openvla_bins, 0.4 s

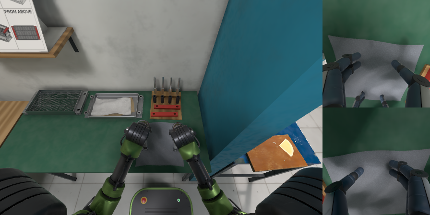R 83 187 788, 0 58 82, -1 82 -58, 58, tips 0 -38 146, 12 37 147, -12 37 147. L -88 173 769, 0 58 82, 1 -82 58, 69, tips 0 44 145, 12 -42 146, -12 -42 147. Base. Head 0 55. Camera 1573, 0 -57 -82

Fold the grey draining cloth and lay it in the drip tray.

128 130 131 128 128 128 117 128 128 128 128 128 128 128 128 128 128 128 128 128 128 128 140 128 128 128 128 128 128 128 128 128 128 128 128 128 128
